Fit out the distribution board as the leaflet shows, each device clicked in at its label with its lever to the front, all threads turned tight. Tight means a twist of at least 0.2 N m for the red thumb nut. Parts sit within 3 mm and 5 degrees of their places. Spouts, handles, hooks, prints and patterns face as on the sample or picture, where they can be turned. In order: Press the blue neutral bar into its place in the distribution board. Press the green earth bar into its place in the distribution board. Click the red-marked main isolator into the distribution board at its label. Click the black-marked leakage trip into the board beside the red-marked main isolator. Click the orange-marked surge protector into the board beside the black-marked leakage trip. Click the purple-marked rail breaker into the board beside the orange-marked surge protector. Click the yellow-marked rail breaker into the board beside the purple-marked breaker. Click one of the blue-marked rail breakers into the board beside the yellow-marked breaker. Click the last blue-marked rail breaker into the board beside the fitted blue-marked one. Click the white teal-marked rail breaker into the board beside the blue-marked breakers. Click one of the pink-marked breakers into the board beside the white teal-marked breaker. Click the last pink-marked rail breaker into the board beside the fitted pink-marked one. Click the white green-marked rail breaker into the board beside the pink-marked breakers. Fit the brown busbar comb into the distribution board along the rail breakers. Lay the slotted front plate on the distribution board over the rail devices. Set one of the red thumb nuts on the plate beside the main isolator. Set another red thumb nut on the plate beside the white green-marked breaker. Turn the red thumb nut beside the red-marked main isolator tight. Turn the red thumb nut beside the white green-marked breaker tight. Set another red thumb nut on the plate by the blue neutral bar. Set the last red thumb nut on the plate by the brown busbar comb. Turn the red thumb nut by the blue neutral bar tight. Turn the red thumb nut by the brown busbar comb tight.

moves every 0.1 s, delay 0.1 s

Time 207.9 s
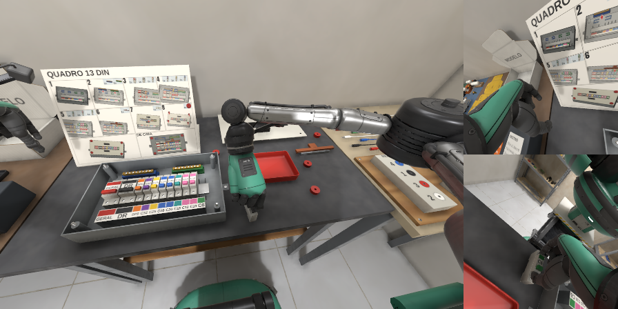C546 R514592298500600500528500404022t515521624i516573625m507543567r490540559l479540554e583539302 L374568326500600501570501428032t515486624i515421625m506456574r490460566l479461560e373532225 E491538

R500489500500501500500e501492500
R499478500500503500500e501487500
R497464501500509500500m500501498r500501499l500501499e503484499
R494456502500517500500e505483498
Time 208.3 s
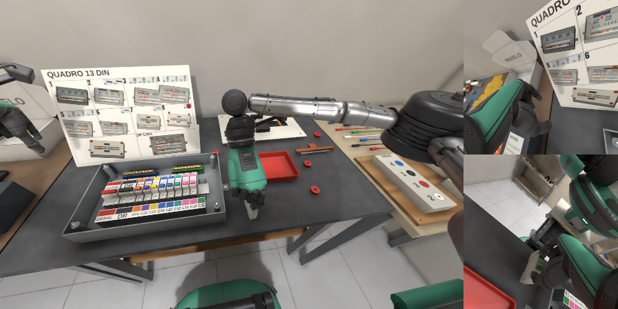C546 R514586299500600500525500403022t515521624i516573625m507543565r490541557l478541552e583536302 L374568326500600501570501428032t515486625i515421625m506456574r490460566l479461560e373532225 E491538

R490462504500529500500e509487496
R486474506500540500500m500501499r500501499l500501499e514489493
R484486508500547500500e519493490
R482495508500550500500e524497487
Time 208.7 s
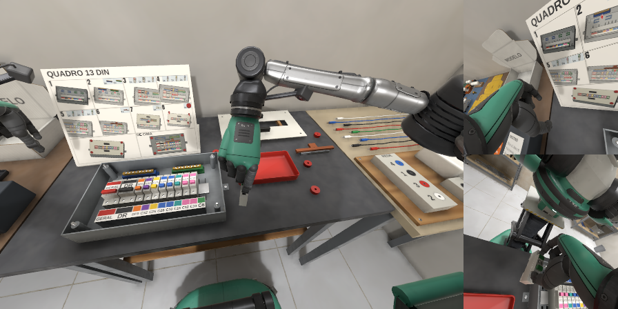C546 R509572301501600500477500403023t515521624i516573625m507545563r490542556l478542551e588530300 L374568326500600501570501428032t515486625i515421625m506456574r490460566l479461560e374532225 E491538

R482499507500551501500e523497486
R482500507501551501500e525496484
R482500508501552501500e520492485
R482500508500552501500e515489487
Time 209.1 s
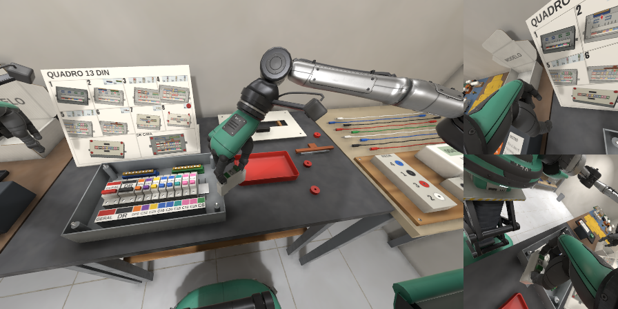C546 R500571304501600500412501453023t515521624i516573625m507545563r490542556l478542551e599527293 L374568326500600501570501428032t515486625i515421625m506456574r490460566l479461560e373532225 E491538

R483500507500549501500e510486490
R483500506501546501500e502484495
R484500506501544500500e495480499
R484500506501543500500
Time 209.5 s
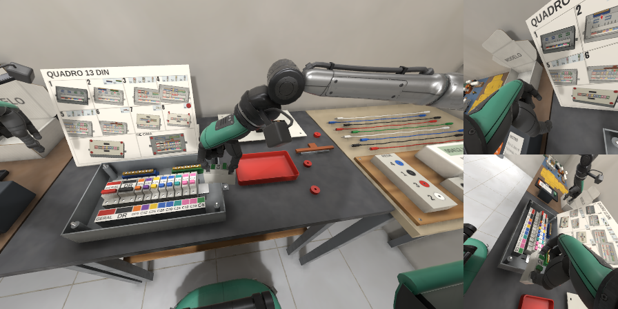C546 R494571307500600499401501513023t515521624i516573625m507545563r490542556l478542551e601522290 L374568326500600501570501428032t515486625i515421625m506456574r490460566l479461560e373532225 E491538

R484500506501545500500t503523495r499501500e479484511
R482500506501548500500e468491519
R481499507501550500500e454489522
R481499508501549500500e445484520
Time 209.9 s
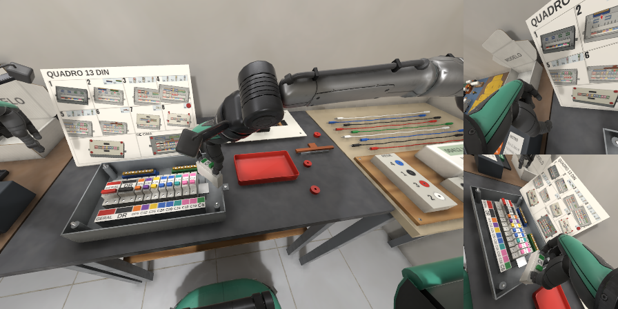C546 R486571310500600498431501573023t516521624i516573625m507545563r490543556l478542551e592516295 L374568326499600501570501428032t515486625i515421625m506456574r490460566l479461560e373532225 E491538

R484500507502543499500e445484515
R488499505502532499500
R493500502501521499500
hold
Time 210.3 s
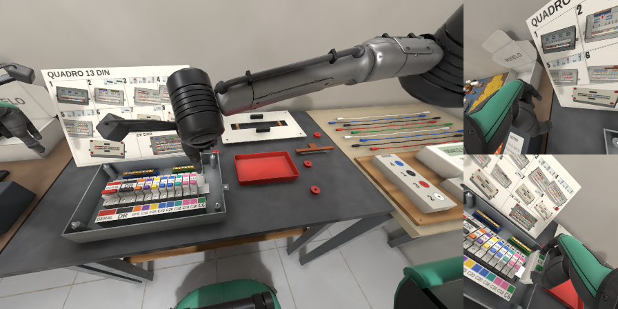C546 R481571313500600499481501598023t516521625i516573625m507545563r490543556l478542551e572510302 L374569326500600501570501428032t515486624i515421625m506456574r490460566l479461560e374532225 E491538

hold
hold
hold
hold
R500510500500500499500
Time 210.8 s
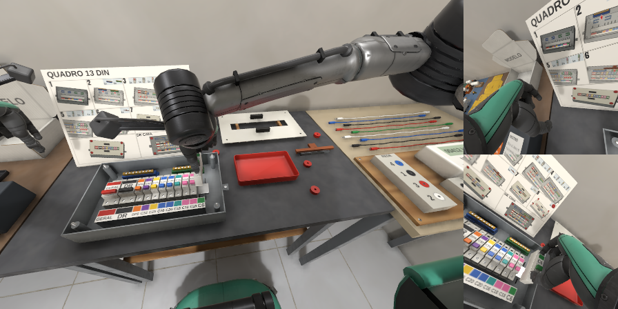C546 R480571313500600500485500599023t516521625i516573625m507545563r490543556l478542551e568510302 L374568326500600501570501428032t515486625i515421625m506456574r490460566l479461560e373532225 E491538

R501522500
R501532500500500499500
R500535500e494513505
R499530500e494511504
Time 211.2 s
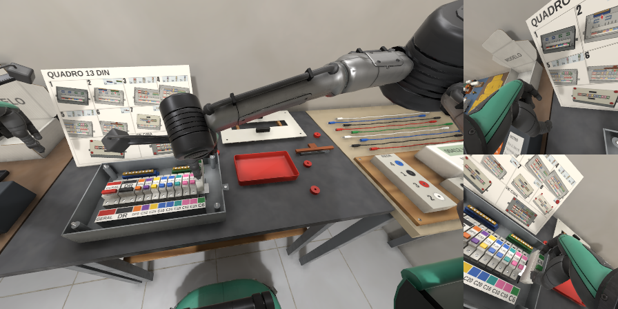C546 R480580313501600499485501599023t516521625i516573625m507545563r490543556l478542551e567514304 L374568326500600501570501428032t515486625i515421625m506456574r490460566l479461560e373532225 E491538

R498521500e494509503
R498514499e495506502
R500511499e498506502
R500509500e498503501
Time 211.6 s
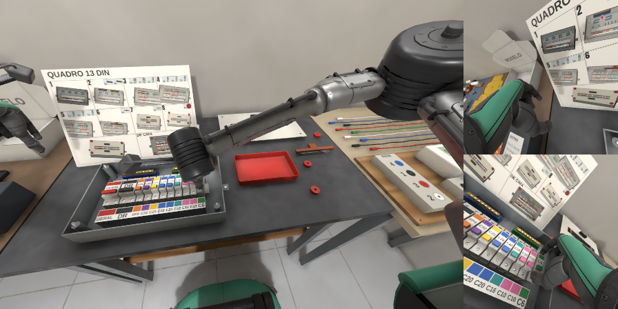C546 R480590313502600499485501599023t516521625i516573625m507545563r490543556l478542551e564517305 L374569326500600501570501428032t515486624i515421625m506456574r490460566l479461560e373532225 E491538

R501511500
R502514500
R502517500t501522494
R501518500
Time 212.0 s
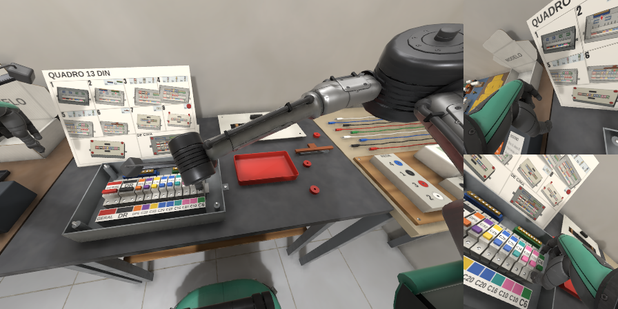C546 R479591313501600500485500599023t515521624i516573625m507545563r490543556l478542551e564518306 L374568326499600501570501428032t515486625i515421625m506456574r490460566l479461560e373532226 E491538

R501517500
R501512500
R502506500
R501501500
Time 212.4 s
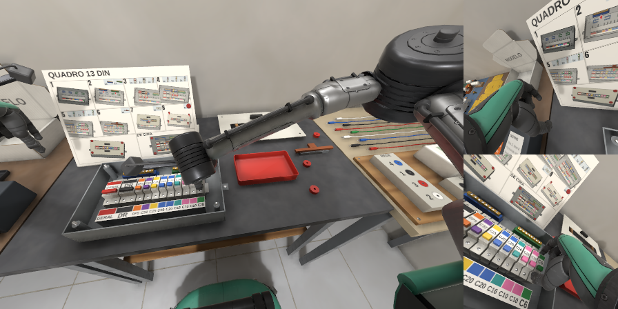C546 R479591313500600500485500599023t515520624i515573625m507545563r490543556l478542551e564518306 L374568326499600501570501428032t515486625i515421625m506456574r490460566l479461560e373532226 E491538

R501496499
R501495499
hold
hold
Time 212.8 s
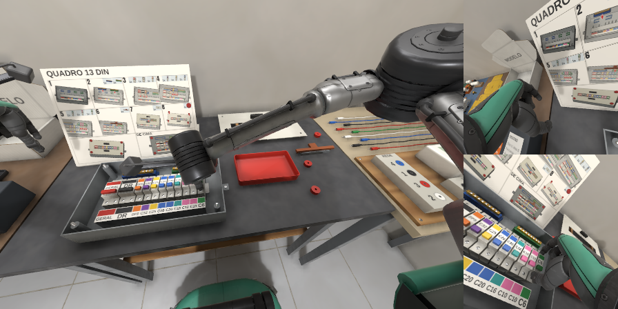C546 R480591312501600499485501599023t516521624i516573625m507545563r490543556l478542551e564518305 L374568326500600501570501428032t515486625i515421625m506456574r490460566l479461560e374532225 E491538

R500496500t500511498i500489498
Rt500499500i500499500
Ri500501500
Rt500499500i500501500
Rt500499500i500502500
